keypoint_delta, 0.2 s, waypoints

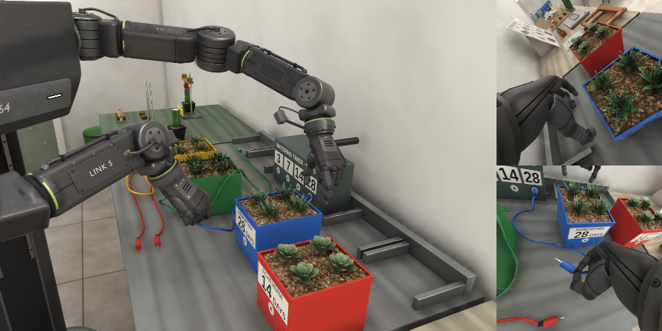R -111 398 678, -14 91 39, 92 27 -29, 0, tips 15 31 91, 16 45 92, 5 38 52, -9 36 46, -19 35 42. L 144 353 716, -12 99 6, -37 -10 92, 45, tips 12 0 101, 12 -79 102, 5 -37 63, -8 -34 56, -18 -33 51. Base. Camera 1300, 0 38 92, 100 -1 0

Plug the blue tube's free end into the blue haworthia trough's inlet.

R507502475509494515503498505t501514492i503486491m500499501r501499501l501500501 L500501499501500498499500507t499500499i500500500m500500499r500500500l500500499 B500500500
